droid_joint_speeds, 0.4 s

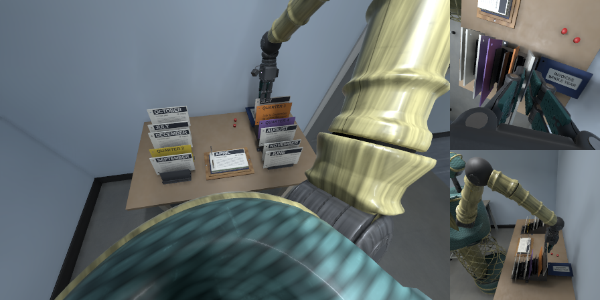R joints 150 32 -15 101 -24 -56 -81, 610 -558 991, -22 8 -97, 91 -35 -24, 13. Torso joints 637. Base. Head -30 54. Camera 114 -38 1476, 51 -29 -81, -50 -87 0

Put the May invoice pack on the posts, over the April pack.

[-0.01, 0.00, 0.01, 0.00, -0.01, -0.01, -0.01, 1.00, 0.000, 0.000, 0.000, 0.000, 0.00, 0.00]
